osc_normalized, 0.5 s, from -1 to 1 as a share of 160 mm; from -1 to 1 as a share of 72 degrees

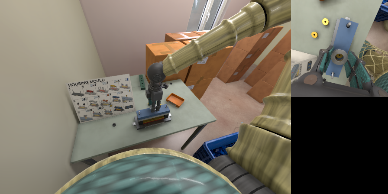R 481 -152 158, 0 0 -100, -100 -5 0, 45. Base. Head -13 46. Camera 129 -19 624, 68 -16 -72, -23 -97 0

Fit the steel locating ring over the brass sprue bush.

[-0.008, -0.003, -0.083, 0.000, 0.000, 0.000, 0.37, 0.000, 0.000, 0.000, 0.000, 0.000]
